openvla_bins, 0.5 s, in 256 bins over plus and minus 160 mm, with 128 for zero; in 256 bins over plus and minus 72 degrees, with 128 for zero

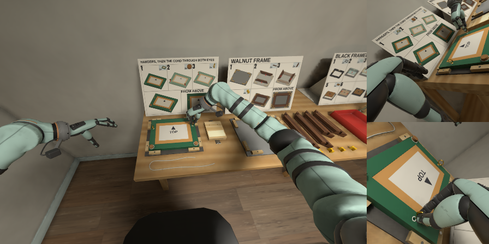R 47 4 624, -1 67 74, -100 -1 0, 0, tips 13 34 105, 14 42 105, 5 37 59. L -313 52 493, 31 51 80, -53 79 -30, 81, tips 13 10 103, 18 -89 104, 3 -90 105. Base. Head -5 42. Camera 518, 1 -66 -75

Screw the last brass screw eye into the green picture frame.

128 130 131 128 128 127 0 128 128 128 128 128 128 128 128 128 128 128 128 128 128 128 255 128 128 128 128 128 128 128 128 128 128 128 128 128 128
